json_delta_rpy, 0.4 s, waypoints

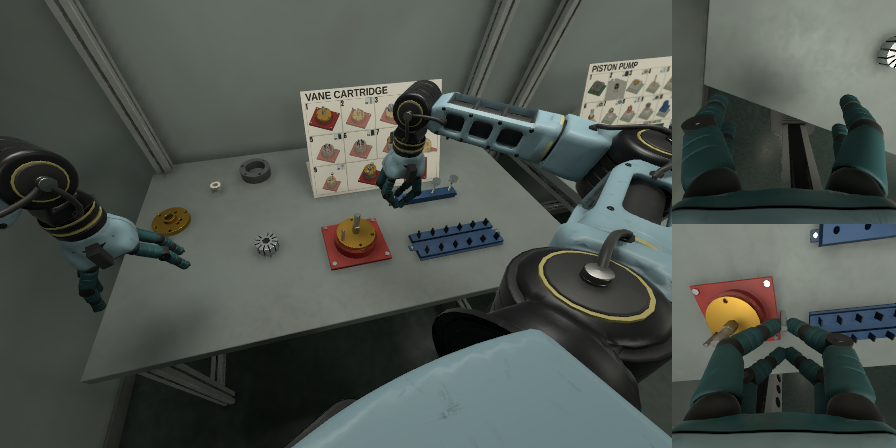R 401 -425 142, 0 -1 -100, -47 -88 1, 2, tips 19 -9 130, 19 9 131, -19 7 130, -19 -4 131. L 495 96 176, 0 0 -100, 0 -100 0, 112, tips 19 66 131, 19 -66 131, -19 -66 131, -19 66 131. Base. Camera 116 -47 576, 53 -38 -76, -58 -81 0

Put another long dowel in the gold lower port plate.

{"right": {"position": {"x": -22.4, "y": 60.8, "z": -21.7}, "rotation": {"roll": 0.7, "pitch": 0.3, "yaw": 28.7}, "grip": 0.00, "thumb": {"thumb_x": 0.0, "thumb_y": 9.7, "thumb_z": -4.4}, "index": {"index_x": 0.0, "index_y": -16.3, "index_z": -7.8}, "middle": {"middle_x": 0.0, "middle_y": -14.4, "middle_z": -7.4}, "ring": {"ring_x": 0.0, "ring_y": 15.7, "ring_z": -8.2}}, "left": {"position": {"x": 0.0, "y": -0.1, "z": 0.1}, "rotation": {"roll": 0.0, "pitch": -0.1, "yaw": 0.0}}}
